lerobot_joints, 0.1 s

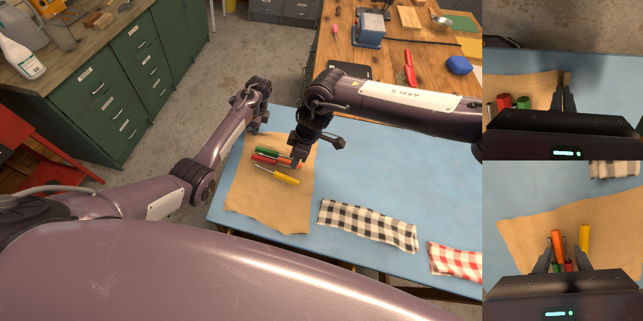R joints 92 18 -109 83 -72 3 73, 507 -67 950, 1 0 -100, -99 14 -1, 44. L joints 39 -8 -9 54 -1 -94 -79, 628 100 896, 0 0 -100, 100 -4 0, 3. Torso joints 821. Base. Camera 122 18 1517, 50 14 -86, 27 -96 0
{"right_j1.pos": 91.7, "right_j2.pos": 18.0, "right_j3.pos": -109.1, "right_j4.pos": 83.3, "right_j5.pos": -71.6, "right_j6.pos": 3.1, "right_j7.pos": 73.4, "right_grip.pos": 40, "left_j1.pos": 38.9, "left_j2.pos": -8.0, "left_j3.pos": -9.3, "left_j4.pos": 54.2, "left_j5.pos": -1.2, "left_j6.pos": -93.6, "left_j7.pos": -78.8, "left_grip.pos": 2, "t1.pos": 821.2, "forward.pos": 0.0, "left.pos": 0.0, "turn_left.pos": 0.0}

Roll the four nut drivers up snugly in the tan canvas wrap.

{"right_j1.pos": 92.9, "right_j2.pos": 17.4, "right_j3.pos": -110.8, "right_j4.pos": 89.4, "right_j5.pos": -70.1, "right_j6.pos": 2.4, "right_j7.pos": 81.3, "right_grip.pos": 40, "left_j1.pos": 38.7, "left_j2.pos": -7.9, "left_j3.pos": -9.3, "left_j4.pos": 54.0, "left_j5.pos": -1.2, "left_j6.pos": -93.1, "left_j7.pos": -78.9, "left_grip.pos": 0, "t1.pos": 821.7, "forward.pos": -0.2, "left.pos": 0.0, "turn_left.pos": 0.0}
